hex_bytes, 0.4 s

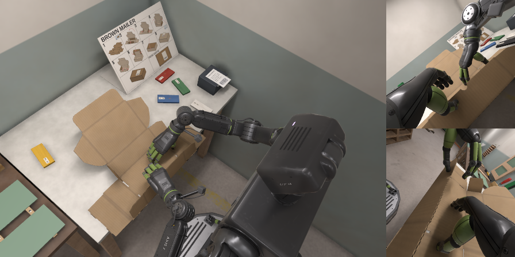R 6 1068 556, -6 100 3, -68 -2 -73, 96, tips 16 -9 123, 21 104 124, 4 105 125, -13 105 122, -28 102 104. L -16 1001 425, -29 85 43, 48 52 -71, 42, tips 15 -22 124, 21 -79 125, 4 -80 125, -12 -80 122, -27 -82 109. Base. Camera 1883, 11 83 55, 99 -13 0

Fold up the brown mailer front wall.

80380480180080080002B8008008008008008008008008008008008008008008008C59E4736A068B79008677FC85480C800800800800800800800800800800800800800800800
